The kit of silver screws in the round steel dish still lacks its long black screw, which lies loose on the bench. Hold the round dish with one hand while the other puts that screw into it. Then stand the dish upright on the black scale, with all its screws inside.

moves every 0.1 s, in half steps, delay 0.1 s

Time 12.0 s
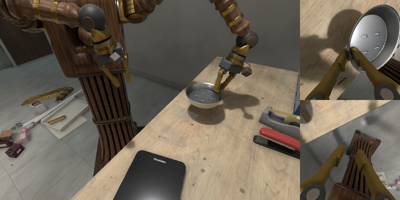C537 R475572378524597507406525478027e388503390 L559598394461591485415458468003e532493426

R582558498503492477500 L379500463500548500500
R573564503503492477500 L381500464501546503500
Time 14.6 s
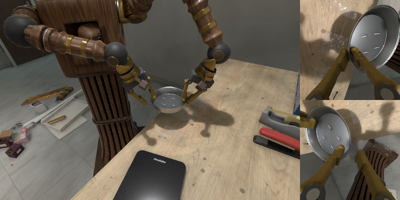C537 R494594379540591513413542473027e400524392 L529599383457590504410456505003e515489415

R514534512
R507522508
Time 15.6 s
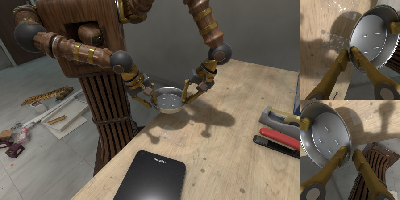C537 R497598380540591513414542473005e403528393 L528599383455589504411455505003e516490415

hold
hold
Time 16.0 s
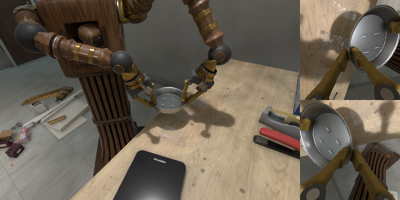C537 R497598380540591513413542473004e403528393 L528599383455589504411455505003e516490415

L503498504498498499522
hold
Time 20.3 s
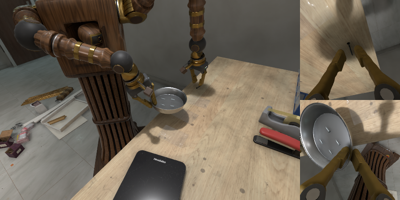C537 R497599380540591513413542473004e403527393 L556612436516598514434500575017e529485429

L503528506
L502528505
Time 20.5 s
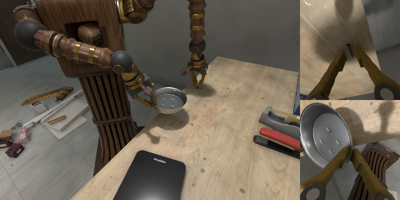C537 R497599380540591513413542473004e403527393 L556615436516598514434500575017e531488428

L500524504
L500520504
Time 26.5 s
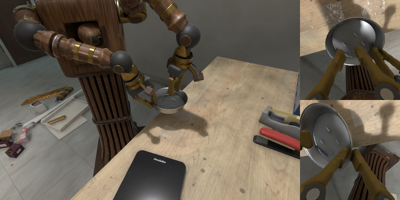C537 R497598379542590512415543472004e403527393 L518585386483598509437496423022e478478412

L543480568462502512500e594454545
L547498574458502512500
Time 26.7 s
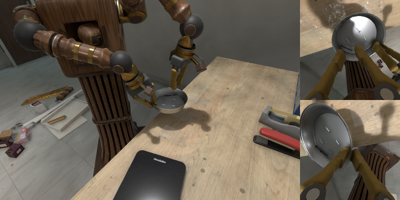C537 R497598379542590512415543472004e403527393 L521583391480598499437486424022e485473417

L543508573456502511500
R497496505 L530520554459502510500
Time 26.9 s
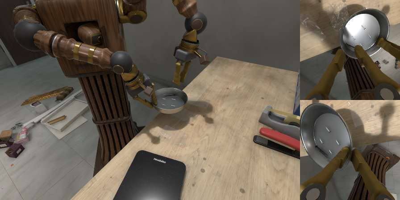C537 R497598379542590512415543472004e403527393 L525583397476596487437475426022e496468424

L516530533464502508500
L503532515474500507500
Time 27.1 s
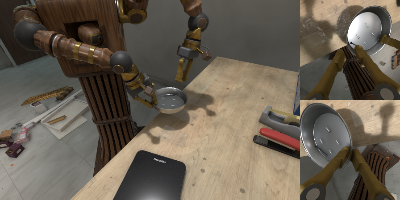C537 R497598379542590512415543472004e403527393 L527585400473593477438465430022e508467431

L496526503482500504500
L496516500
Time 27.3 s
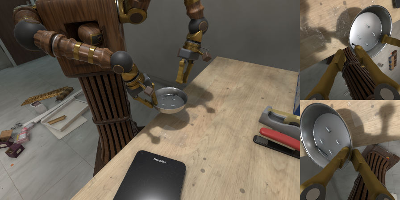C537 R497599379542590512415543472004e403527393 L527588400472591471438460432022e516468435

hold
hold
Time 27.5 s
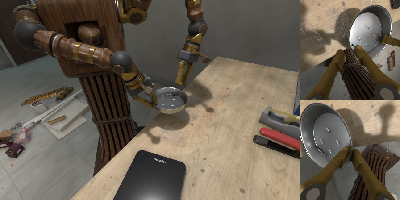C537 R497598379542590512415543472004e403527393 L527589400471591470438458433022e518468436

hold
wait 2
L497508501498500499500
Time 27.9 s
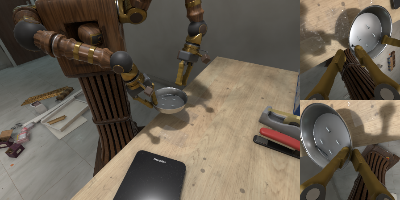C537 R497598379542590512415543472004e403527393 L527589400471591470438458433022e518468436

R496496507503500499500 L495520497e504532463
R496498507503502499500 L490534493e513540459
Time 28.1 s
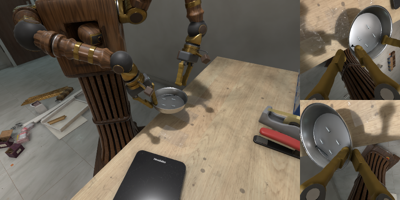C537 R497598379542590512415544472004e403527393 L526590399471591469438458433022e519469436

L489542492e514546456
L487540491e515546458
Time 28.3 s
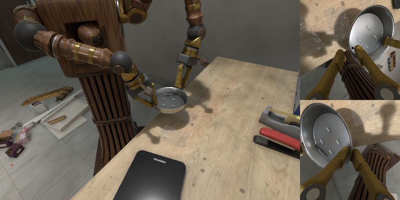C537 R497599380542590513414544473004e403527393 L525594398471591469438458434022e521472435

L489536494e513544459
L493522496e504534463
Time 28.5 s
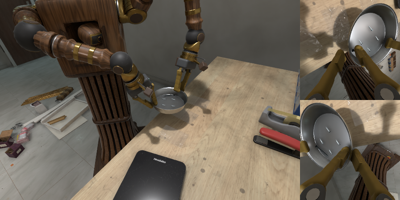C537 R497599380542590513414544473004e403527393 L524597397471591469438458434022e523474434

Le495526466
hold
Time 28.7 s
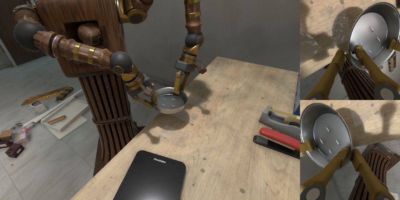C537 R497599380542590513414544473004e403527393 L524599397471591469438458434022e524475433

hold
hold
L500498504500500500478
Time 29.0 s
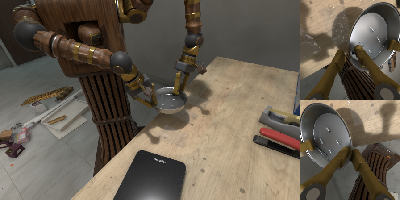C537 R497599380542590513414544473004e403527393 L524599397471591469438458434022e525475433

hold
hold
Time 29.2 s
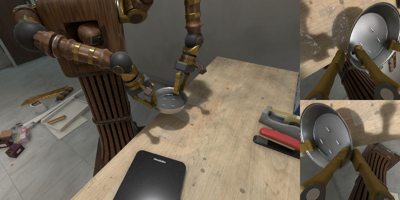C537 R497599380542590513414544473004e403527393 L524599397471591469438458434009e524475433

hold
R495496504500500500500 L500500504498500499500
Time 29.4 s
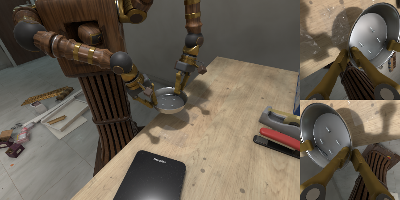C537 R497599380542590512414544473004e403527393 L524598397471591469439458433004e524475433

hold
hold
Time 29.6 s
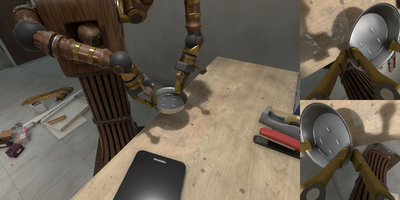C537 R497599380542590513414544473004e403527393 L524599397471591469439458433003e525475433

hold
R498494504500500500518
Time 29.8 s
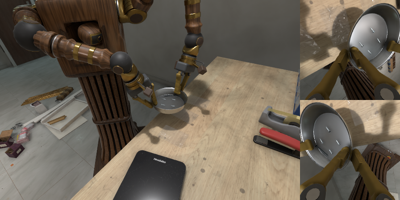C537 R497599380542590513414544473004e403527393 L524599397471591469439458433003e525475433

L501498507
R497496505
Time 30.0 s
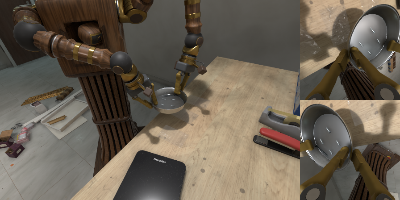C537 R497598379542590513414544473023e403527393 L524599397471591469438458434003e525475434

hold
hold
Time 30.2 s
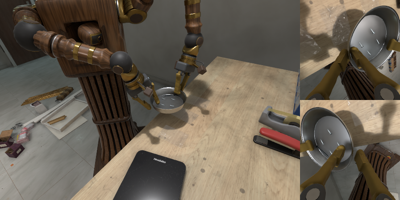C537 R497599380542590513414544473025e403527393 L524599397471591469438458434003e525475434

hold
R495494504
R492486502
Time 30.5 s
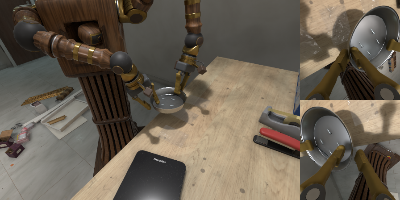C537 R497599380542590513414544473025e403527393 L524599397471591469438458434003e525475434

R486472501
R473448499
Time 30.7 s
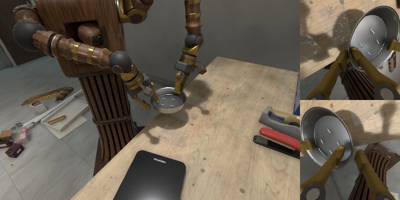C537 R496597379542590513414544473025e402526393 L524599397471591469438458434003e525475434

R459424496 L499498502
R437408499 L498498492
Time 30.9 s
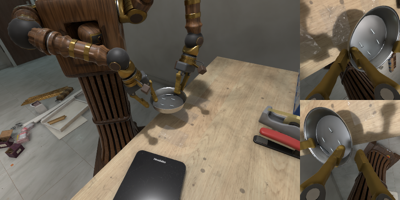C537 R494592379542590513414544473025e399522391 L524599397471591469438458434003e525475434

R418402504 L493500478
R401406511 L488500451
